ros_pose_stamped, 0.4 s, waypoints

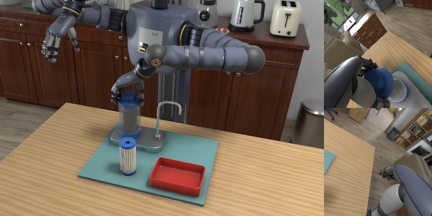R 509 -101 311, 0 0 -100, 100 0 0, 96, tips 15 -12 123, 21 106 124, 4 106 125, -13 107 122, -28 104 102. L 460 150 178, 0 1 -100, -16 99 1, 74, tips 14 -4 124, 21 -94 126, 3 -92 126, -13 -87 122, -28 -93 108. Camera 1267 781 760, -73 -45 -51, -54 84 3
right_pose: {position: {x: 0.5087, y: -0.1010, z: 0.3108}, orientation: {x: 0.707, y: 0.707, z: 0.000, w: 0.000}}
right_gripper: {position: 0.0960}
right_thumb: {thumb_x: 0.0149, thumb_y: -0.0120, thumb_z: 0.1231}
right_index: {index_x: 0.0211, index_y: 0.1056, index_z: 0.1242}
right_middle: {middle_x: 0.0039, middle_y: 0.1063, middle_z: 0.1253}
right_ring: {ring_x: -0.0125, ring_y: 0.1067, ring_z: 0.1216}
right_little: {little_x: -0.0281, little_y: 0.1043, little_z: 0.1022}
left_pose: {position: {x: 0.4604, y: 0.1499, z: 0.1777}, orientation: {x: 0.081, y: -0.997, z: -0.005, w: 0.002}}
left_gripper: {position: 0.0741}
left_thumb: {thumb_x: 0.0141, thumb_y: -0.0037, thumb_z: 0.1243}
left_index: {index_x: 0.0212, index_y: -0.0940, index_z: 0.1255}
left_middle: {middle_x: 0.0033, middle_y: -0.0916, middle_z: 0.1255}
left_ring: {ring_x: -0.0128, ring_y: -0.0874, ring_z: 0.1217}
left_little: {little_x: -0.0276, little_y: -0.0927, little_z: 0.1079}

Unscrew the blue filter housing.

right_pose: {position: {x: 0.5094, y: -0.1011, z: 0.3104}, orientation: {x: 0.707, y: 0.707, z: 0.000, w: 0.000}}
left_pose: {position: {x: 0.4600, y: 0.1487, z: 0.1786}, orientation: {x: 0.416, y: -0.909, z: -0.001, w: 0.001}}
left_gripper: {position: 0.0557}
left_thumb: {thumb_x: 0.0183, thumb_y: -0.0453, thumb_z: 0.1186}
left_index: {index_x: 0.0201, index_y: -0.0695, index_z: 0.1253}
left_middle: {middle_x: 0.0043, middle_y: -0.0786, middle_z: 0.1245}
left_ring: {ring_x: -0.0128, ring_y: -0.0875, ring_z: 0.1217}
left_little: {little_x: -0.0271, little_y: -0.0901, little_z: 0.1090}
